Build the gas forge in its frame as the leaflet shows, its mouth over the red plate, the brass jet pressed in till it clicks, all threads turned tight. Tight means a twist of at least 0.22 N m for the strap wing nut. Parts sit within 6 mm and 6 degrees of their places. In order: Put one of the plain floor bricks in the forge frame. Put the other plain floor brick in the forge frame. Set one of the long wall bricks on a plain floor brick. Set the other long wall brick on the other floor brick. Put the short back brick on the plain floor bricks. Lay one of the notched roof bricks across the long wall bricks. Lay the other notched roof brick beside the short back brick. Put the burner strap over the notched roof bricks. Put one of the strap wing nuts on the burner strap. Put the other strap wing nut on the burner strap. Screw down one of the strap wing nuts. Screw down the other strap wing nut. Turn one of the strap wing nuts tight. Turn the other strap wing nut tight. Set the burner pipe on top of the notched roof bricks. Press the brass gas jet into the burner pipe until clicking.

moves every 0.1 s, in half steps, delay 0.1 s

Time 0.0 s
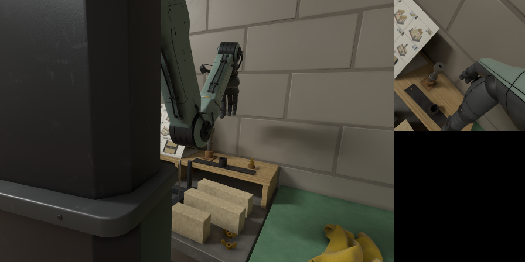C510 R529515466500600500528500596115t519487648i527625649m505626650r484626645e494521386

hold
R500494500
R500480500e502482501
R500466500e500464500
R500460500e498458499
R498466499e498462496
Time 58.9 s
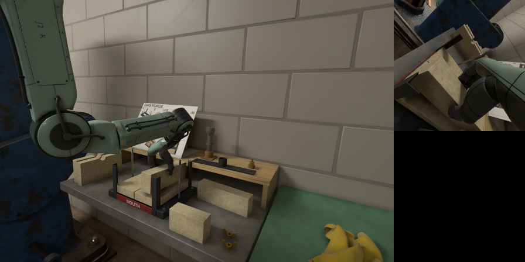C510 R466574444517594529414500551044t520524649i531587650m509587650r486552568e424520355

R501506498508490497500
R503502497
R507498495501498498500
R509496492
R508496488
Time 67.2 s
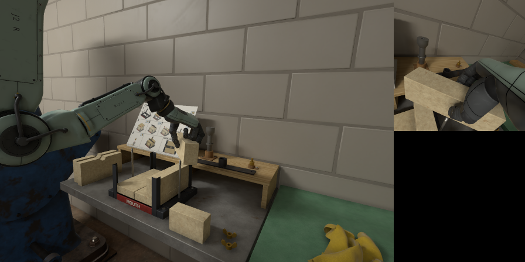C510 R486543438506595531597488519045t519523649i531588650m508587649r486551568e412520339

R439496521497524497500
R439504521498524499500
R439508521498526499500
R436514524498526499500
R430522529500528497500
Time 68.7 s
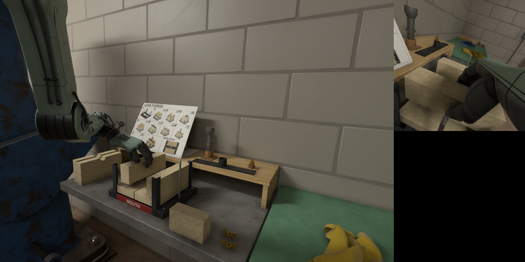C510 R440575459535592519585478451045t520523649i531588650m508586650r486551568e412517376

R494502500
hold
hold
hold
R501502498502506504500
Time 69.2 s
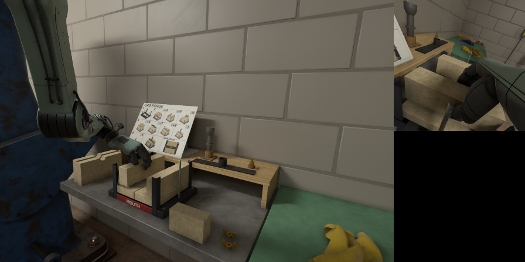C510 R439576460534592519584479450045t520523649i531588650m508586650r486551568e411516378

R503508500502510507500
R502506501502508504500
R499500502500504500500
R493498502
R486498504
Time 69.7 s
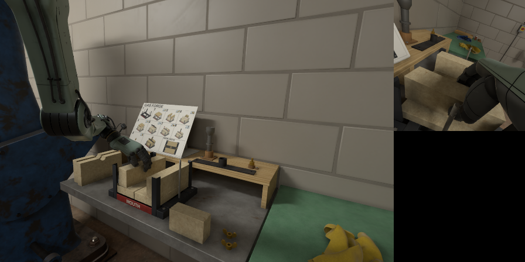C510 R439578461533593518582481445045t520523649i531588650m508586650r486551567e411515381

R484498500
R486498495
R489498498
R490498502502498501500
R489498506502494501500
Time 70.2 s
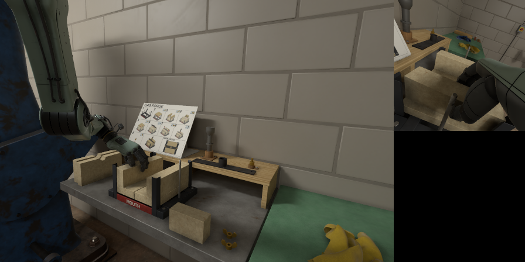C510 R435578461533593518582482446045t520523649i531588650m508586650r486551567e410515382

R488498508502492501500
R486500509500494500500
R489502509500496500500
R493502508502496501500
hold
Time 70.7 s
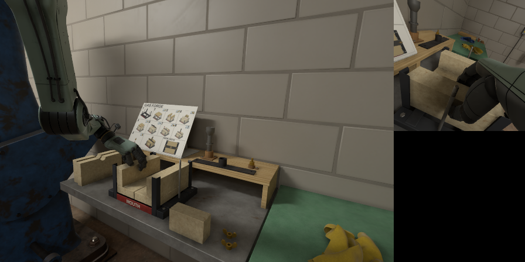C510 R433578463532593520585481450045t520523649i531588650m508587650r486551568e409514382

hold
Rt502523495i499489498m499490497
Rt501508499i500496500m500497499
R499500504t500499500i500501500m501500500
R497496503m500501500
R498484499t500499500
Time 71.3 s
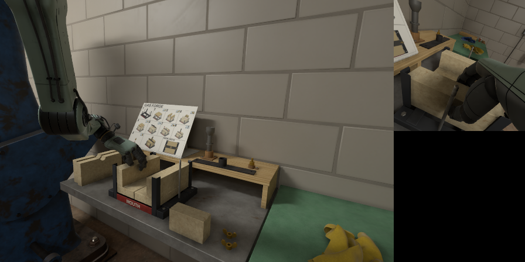C510 R433578463532593520585482451049t520522649i531591650m508589650r486551567e409515382

R498468493t500499500i500500499
R499446489t500497500i500502500m500502500
R503432484499496502500t500494500i500506500m500506500r500499503
R522444466493486505500t500496500i500505501r500498507
R541464451489476509500t500498500i500501500m500503500r501497508
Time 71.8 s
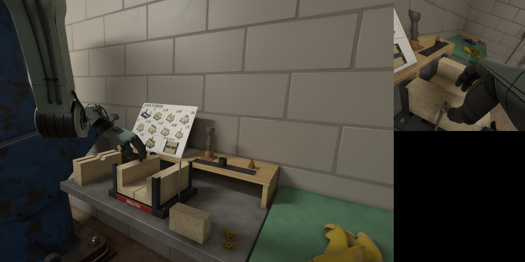C510 R434564459528594520588483455059t520517649i531596650m508594650r486550571e411517374

R551476438485470511500r500498508
R563486428483464514500t500501500
R571496419480460514500r500500503
R574504421478460513500r500500502
R573508429478460513500
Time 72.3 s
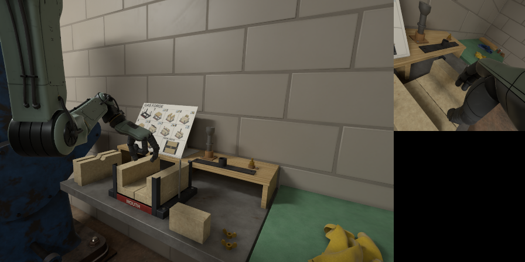C510 R448561441511599511599491486058t520518649i531594650m508595650r486548579e418520353

R570508441481464513500
R565506453484466512500
R561504458484466512500
R557506459485466511500
R555508461488468511500
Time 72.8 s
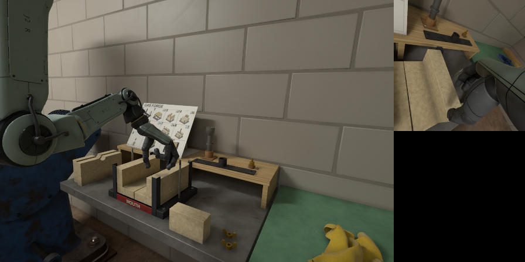C510 R467563425495600494597507525058t520518649i531594650m508595650r486548580e414520337

R555508461489468512500
R553512461492468512500
R551518460496468510500
R550520458498468509500
R547524456499466507500
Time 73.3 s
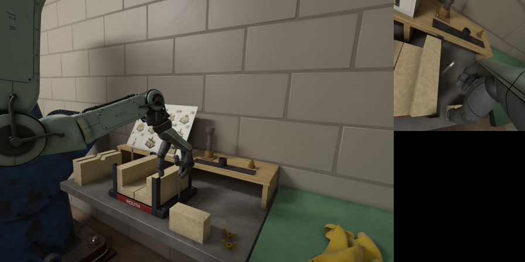C510 R481567414486598485583520552058t520518649i531594650m508595650r486548580e410520340

R545530454502466504500
R543536450506466502500
R540540448508466499500
R535542448510466495500
R529542448512468492500
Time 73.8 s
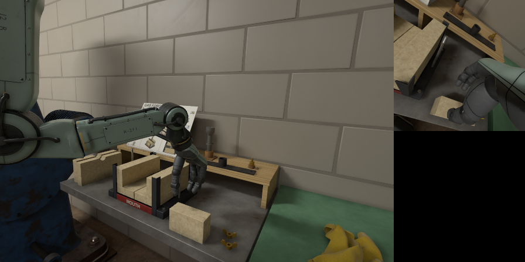C510 R492577401489599487561517577058t520518649i531594650m508595650r486548580e407520344

R521536457509474492500
R514526469505482494500
R508514485501490496500
hold
hold
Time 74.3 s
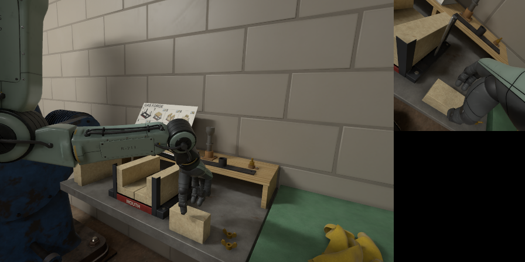C510 R496583394495599491549510586058t520518649i531594650m508595650r486548580e406520346

hold
R497510500
R497522500
R499532502
R500536500
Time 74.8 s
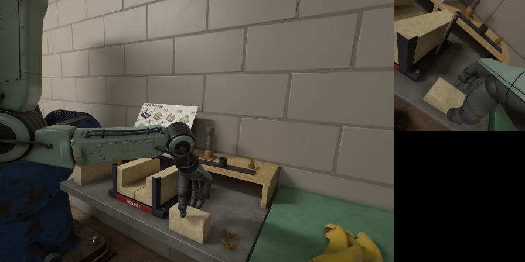C510 R496587394495599491550511586058t520518649i531594650m508595650r486548580e406520346

R500532500
R500524500
R500514500
hold
hold
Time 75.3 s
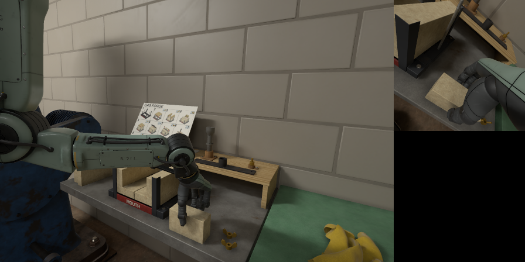C510 R496593394495599491550511586058t520518649i531594650m508595650r486548580e407520346

hold
Rt500504500i500496500m500496500
Rt500505500i500495500m500495500
Rt500505500i500495500m500495500
Rt500504500i500495500m501495500
Rt500499500i500495500m501495500
Rt500501500i500499500m500499500
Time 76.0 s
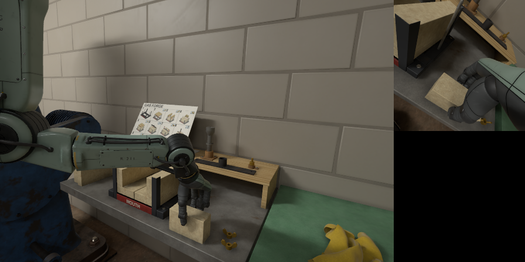C510 R496593394495599491550510586048t520521649i531588650m509588650r486548580e407520346

Rt501512498i499495499m499495498r500501498
Rt502525495i499491498m499491497r500500496
Rt502531492i498487497m500487495
Rm500487496r500500496
R500492500t503530493i498485497m500485496r500500497
R500480500r500500497
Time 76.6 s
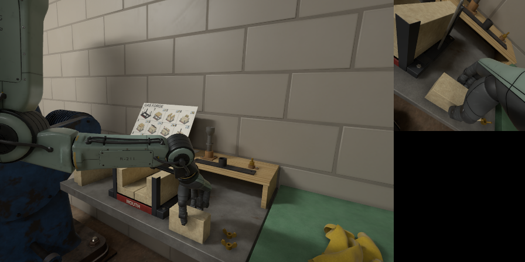C510 R496593394495599491549510586044t520524648i531588650m508588650r486548575e407520346

R498462506m499485495r500501497
R495442514500500503500t502530492r500501497
R490422523
R488406529499500504500r500501497
R483402535499500504500
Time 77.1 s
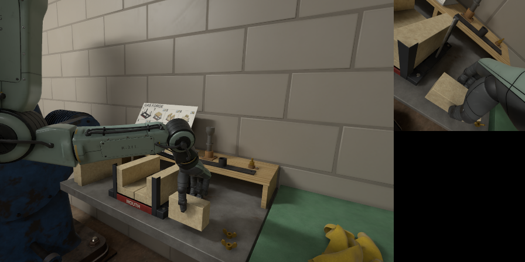C510 R494578398494599491549511586044t520524649i530588650m508588650r486549571e407520345

R479404543500502503500
R475408550500502503500r500502498
R468412557499502502500
R462422565499504502500
R455434572498504499500
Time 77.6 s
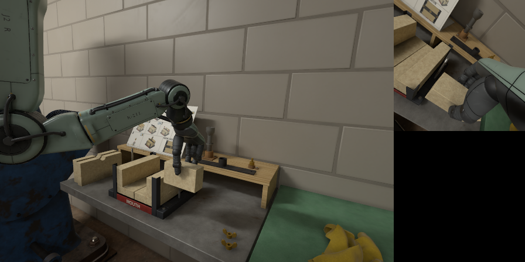C510 R487553411492599489551513585044t520524649i530588650m508588650r486552567e412520345

R451444580500504497500
R450454584500504497500
R454466590500502497500
R460478595
R467490599501500498500
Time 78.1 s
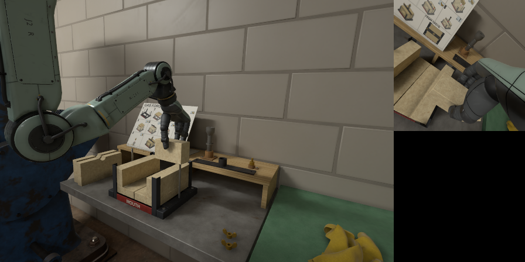C510 R474541434495599488554513583044t520524649i530588650m508588650r486552567e421520353

R473504601
R477520599503498500500
R482534596504496501500
R487542587506496502500
R491546580506496502500
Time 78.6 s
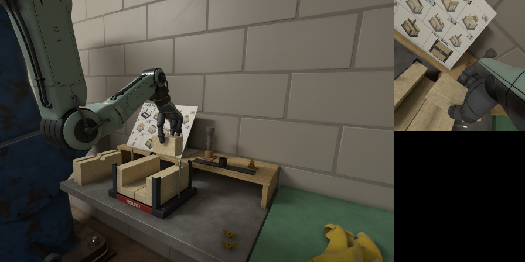C510 R467547461496599488553512584044t520524649i530588650m508588650r486552567e426518368

R494540564506496502500
R494528543
R499514523
hold
R501498498
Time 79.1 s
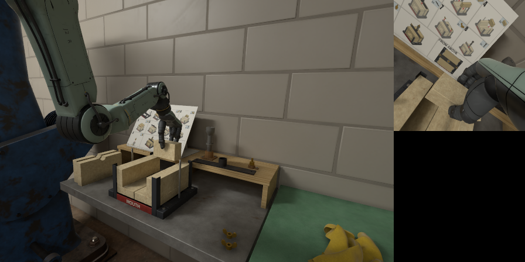C510 R466555474495599490551511585044t520524649i530588650m508588650r486552567e428517373

hold
hold
R501506498502498501500t501529492i499484496
R501514498503496500500
R501520498
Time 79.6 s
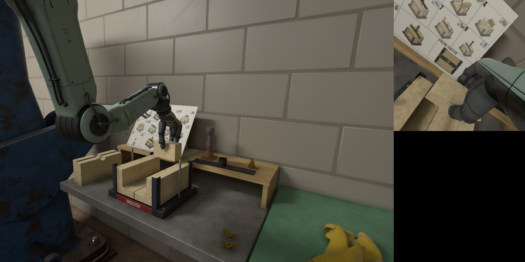C510 R466556474494599492550510586044t519524649i531588650m508588650r486552567e427517372

R501522498
R501520498
R502516501
R500508500
hold
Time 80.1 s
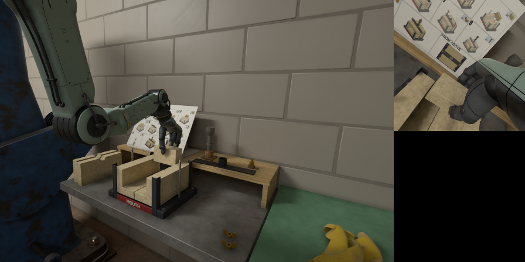C510 R466562474495600492550510586044t519524649i531587650m508588650r486552567e427518371

hold
hold
R500498500
R500504500
R500516500
R500532500
